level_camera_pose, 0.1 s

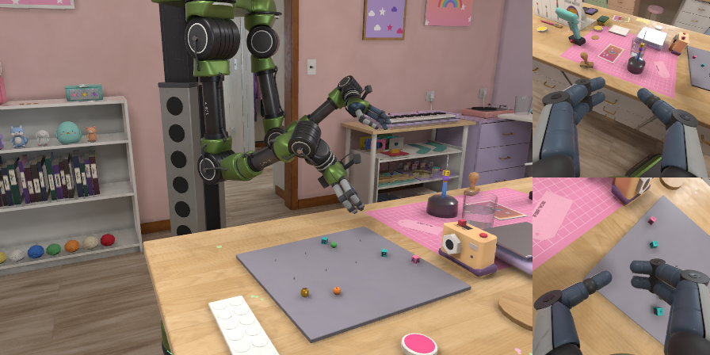R 240 391 1021, 53 71 -46, -37 -30 -88, 23, tips 0 -20 130, 12 19 130, -12 19 131. L 395 241 1457, 57 50 -65, -75 0 -66, 44, tips 0 31 145, 12 -30 146, -12 -30 146. Base. Camera 467, 0 28 96, 100 2 0
R560598505553571454463470412023t500500500i500500500m500500500 L599560614557550435425500434044t500500500i500500500m500500500 B500500500

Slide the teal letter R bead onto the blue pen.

R545603496562568460474469409023i500499500
